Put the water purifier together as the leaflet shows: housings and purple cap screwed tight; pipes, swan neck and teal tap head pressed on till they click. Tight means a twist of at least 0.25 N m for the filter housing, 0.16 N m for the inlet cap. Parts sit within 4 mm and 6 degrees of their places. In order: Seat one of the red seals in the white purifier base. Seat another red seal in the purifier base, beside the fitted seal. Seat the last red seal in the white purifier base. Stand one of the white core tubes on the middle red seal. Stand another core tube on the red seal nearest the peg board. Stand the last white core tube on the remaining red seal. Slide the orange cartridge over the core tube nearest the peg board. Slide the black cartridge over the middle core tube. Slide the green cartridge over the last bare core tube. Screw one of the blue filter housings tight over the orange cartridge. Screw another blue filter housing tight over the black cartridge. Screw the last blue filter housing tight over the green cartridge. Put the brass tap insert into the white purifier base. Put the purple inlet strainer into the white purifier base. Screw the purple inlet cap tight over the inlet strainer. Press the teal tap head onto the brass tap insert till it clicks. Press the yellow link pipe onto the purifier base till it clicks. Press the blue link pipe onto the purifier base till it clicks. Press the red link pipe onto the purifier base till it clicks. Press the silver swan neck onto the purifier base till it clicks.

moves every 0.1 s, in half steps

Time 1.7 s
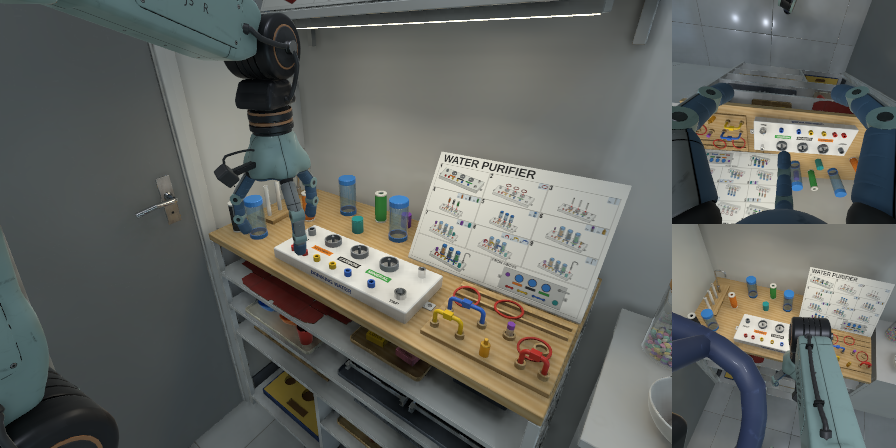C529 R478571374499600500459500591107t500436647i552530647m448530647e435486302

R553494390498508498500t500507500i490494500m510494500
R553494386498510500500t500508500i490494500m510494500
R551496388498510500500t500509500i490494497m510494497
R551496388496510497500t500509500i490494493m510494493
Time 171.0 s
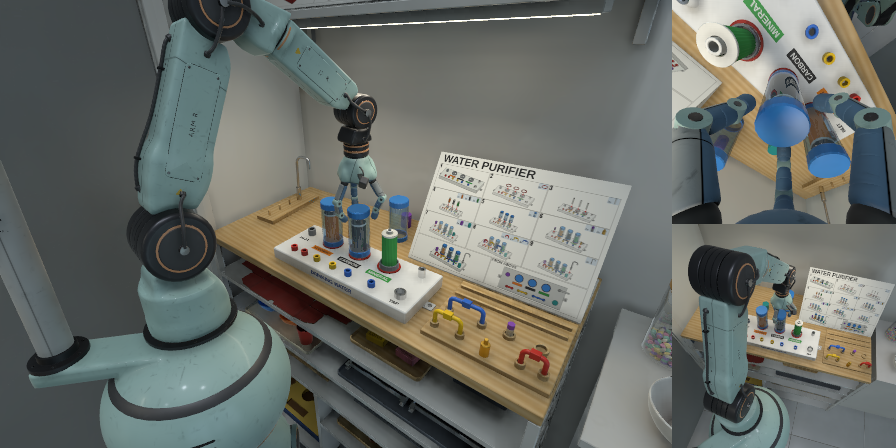C529 R508609460499600500405499530068t500458647i537521646m464521646e451495420

R500500502500392498500
R500500500500410500500
R502500500500436500500
R502500500500466500500
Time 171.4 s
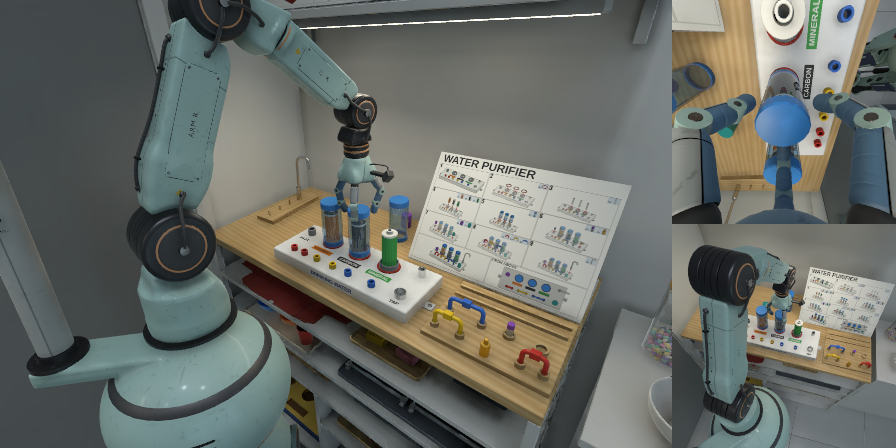C529 R508609461499600500407499464068t500458647i537521646m464521646e451495420

hold
hold
R500500500500502500500t500506500i495497501m505497501
R500500500500504500500t500511500i490494501m509495501
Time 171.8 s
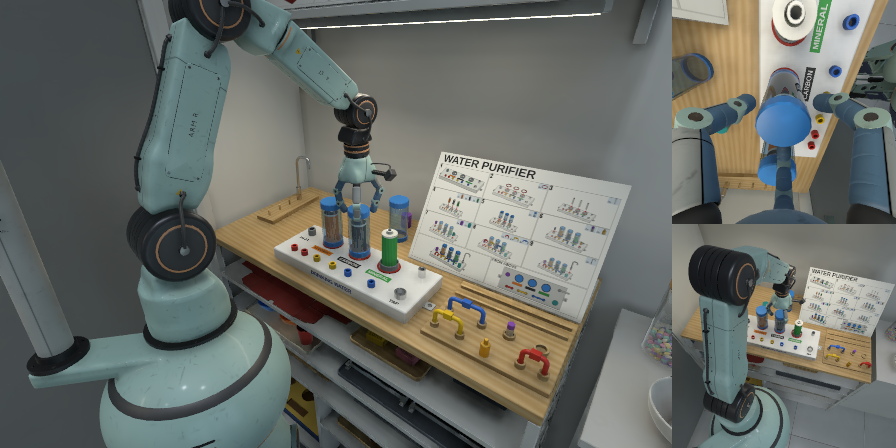C529 R508609461499600500408499460067t500459647i536521646m464520646e451495420

R500500500500508500500t500504500i496498500m503498500
R500500500500514500500t500507498i491495498m509495498
R498500500500530500500t500514495i484491493m517490493
R498500500500552500500t500523492i474485489m526485488
